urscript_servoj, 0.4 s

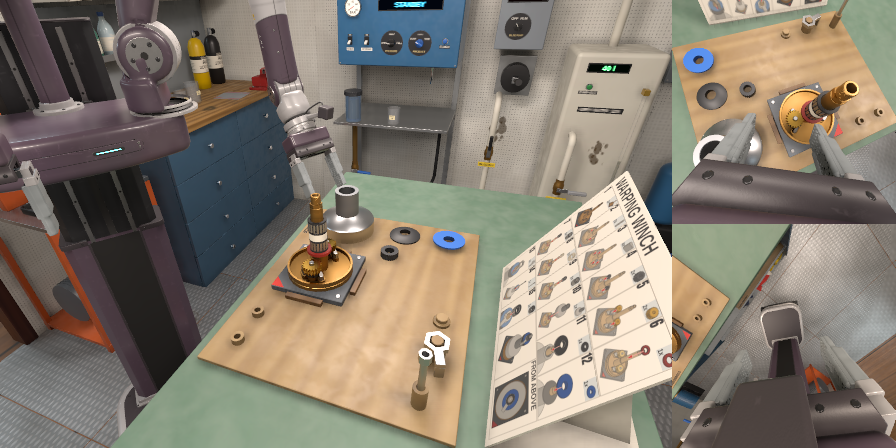R joints -23 13 17 121 0 30 23, 343 -67 292, 0 0 -100, 0 -100 0, 94. L joints 74 9 63 102 105 33 11, 257 448 185, 58 8 -81, 14 -99 0, 73. Torso joints 915. Base. Camera 910 112 548, -74 41 -53, 50 87 -3
servoj([-0.4019, 0.2186, 0.3020, 2.1042, 0.0024, 0.5178, 0.3995]) # right
rq_move(0) # right
servoj([1.2976, 0.1552, 1.0960, 1.7795, 1.8246, 0.5838, 0.1896]) # left
rq_move(58) # left
set_torso([0.915])
set_base([0.000, 0.000, 0.0000])

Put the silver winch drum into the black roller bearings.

servoj([-0.4014, 0.2187, 0.3020, 2.1042, 0.0007, 0.5179, 0.4006]) # right
servoj([1.5093, 0.4412, 0.8577, 1.6316, 1.4399, 0.6064, 0.3704]) # left
set_base([0.000, 0.000, -0.0002])
